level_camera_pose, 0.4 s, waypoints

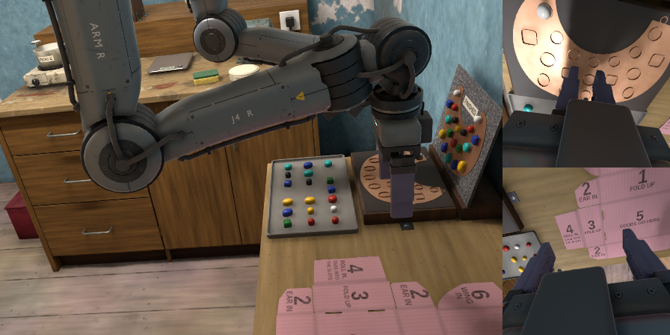R 157 408 630, 0 100 0, -7 0 -100, 94. L 237 541 951, 0 100 0, -7 0 -100, 22. Base. Camera 609, -6 48 88, 99 13 0
R539602408500600500493500400094 L559635488500600500493500400022 B500500500

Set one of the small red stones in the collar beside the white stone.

L530638464
